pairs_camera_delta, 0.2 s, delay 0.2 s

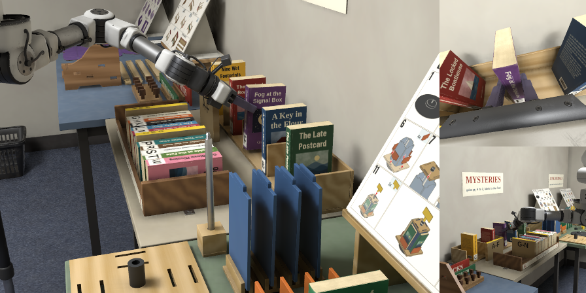R 81 -113 1617, 83 39 41, 28 35 -90, 33. Base. Camera 630, -2 -93 -37

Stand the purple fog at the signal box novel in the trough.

position x=-28 y=-68 z=-34 rotation rx=-3.7 ry=-4.8 rz=+12.4 grip=-10 | base forward=+0 left=+0 turn_left=+0.0
